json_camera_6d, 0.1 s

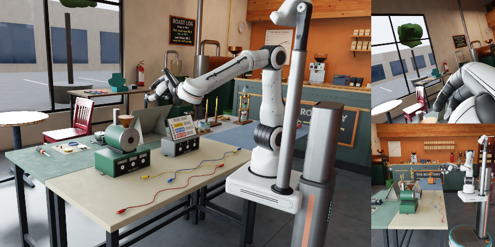R -165 -135 1290, -81 32 48, 20 -62 76, 23, tips 23 34 156, 24 95 157, 9 62 105, -14 57 94, -30 56 85. Base. Camera 691, 4 -97 -24
{"arm": {"position": [-0.165, -0.135, 1.290], "rotation": [-0.544, -0.716, -0.438, 0.203, -0.618, 0.759], "gripper": 0.023, "thumb": [0.023, 0.034, 0.156], "index": [0.024, 0.095, 0.157], "middle": [0.009, 0.062, 0.105], "ring": [-0.014, 0.057, 0.094], "little": [-0.030, 0.056, 0.085]}, "base": [0.000, 0.000, 0.000]}

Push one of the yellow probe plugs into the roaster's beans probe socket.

{"arm": {"position": [-0.176, -0.114, 1.329], "rotation": [-0.655, -0.628, -0.420, 0.089, -0.616, 0.783], "gripper": 0.016, "thumb": [0.023, 0.037, 0.156], "index": [0.024, 0.089, 0.155], "middle": [0.009, 0.062, 0.104], "ring": [-0.014, 0.057, 0.094], "little": [-0.030, 0.056, 0.085]}, "base": [0.000, 0.000, 0.000]}
